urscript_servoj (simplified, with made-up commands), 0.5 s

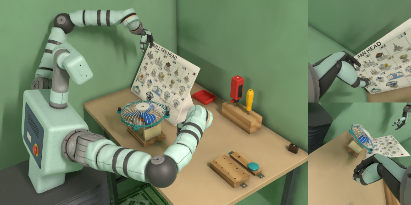R joints 79 97 -55 110 152 -74 -30, 481 -273 126, 1 3 -100, 19 98 3, 4, tips 13 30 104, 20 46 105, 4 49 105. L joints 160 60 -130 83 -95 79 -141, 628 219 312, 0 0 -100, -94 -34 0, 28, tips 13 -11 104, 12 -68 105, 5 -37 62. Torso joints 129. Base. Camera -167 -1153 1006, 43 73 -54, 84 -54 -5
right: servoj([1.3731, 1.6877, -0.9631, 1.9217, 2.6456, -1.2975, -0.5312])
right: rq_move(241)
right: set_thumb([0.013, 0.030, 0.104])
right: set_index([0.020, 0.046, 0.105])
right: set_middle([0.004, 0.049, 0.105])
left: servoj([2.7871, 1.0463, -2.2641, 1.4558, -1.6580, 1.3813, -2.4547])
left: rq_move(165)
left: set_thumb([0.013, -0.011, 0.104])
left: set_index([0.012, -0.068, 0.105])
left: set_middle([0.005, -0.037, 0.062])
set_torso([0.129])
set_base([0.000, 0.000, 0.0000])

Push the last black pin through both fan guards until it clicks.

right: servoj([1.5800, 1.4275, -0.9458, 2.0768, 2.7022, -1.4275, -0.4095])
right: rq_move(255)
right: set_thumb([0.012, 0.045, 0.098])
right: set_index([0.018, 0.038, 0.102])
right: set_middle([0.004, 0.040, 0.101])
left: servoj([2.7928, 1.0481, -2.2644, 1.4556, -1.6579, 1.3850, -2.4582])
left: set_thumb([0.012, -0.011, 0.104])
set_torso([0.127])
set_base([0.000, 0.000, 0.0002])
